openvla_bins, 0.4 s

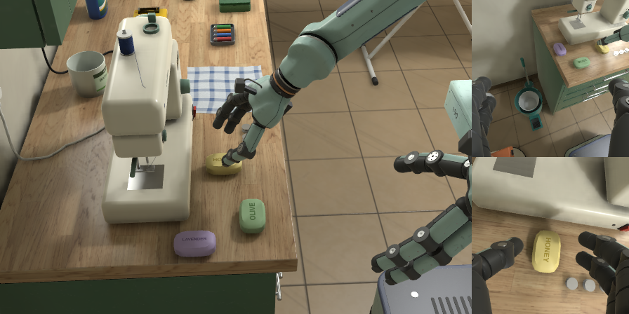R -17 -35 1232, -59 57 58, -8 -75 65, 74, tips 0 -49 177, 15 47 178, -15 48 178. L 225 76 805, -68 31 66, 28 -72 63, 152, tips 0 92 177, 15 -91 178, -15 -91 178. Camera 891, -3 -73 -68

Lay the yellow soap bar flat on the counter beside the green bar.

125 135 134 128 128 128 116 128 131 128 128 125 128 128 125 128 128 128 128 128 128 128 255 128 128 128 128 128 128 128 128 128
